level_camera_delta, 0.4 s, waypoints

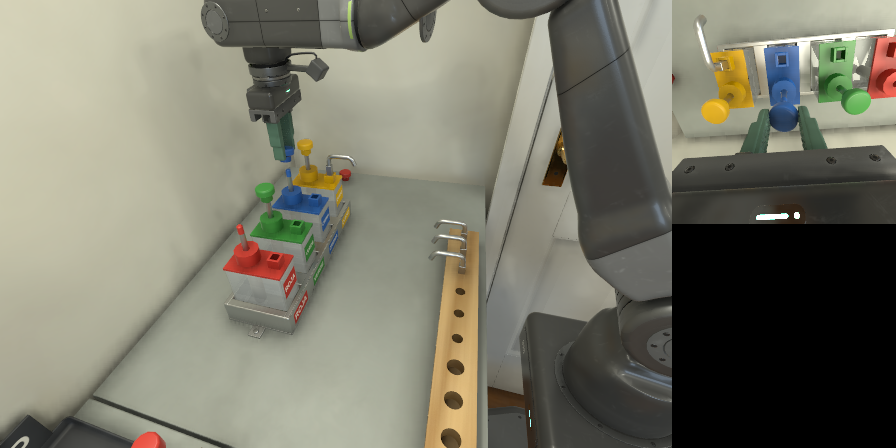R -117 279 607, 0 100 1, -31 1 -95, 32. Base. Camera 516, -4 61 79, 100 7 0

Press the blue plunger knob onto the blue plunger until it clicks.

R500521501500502500486
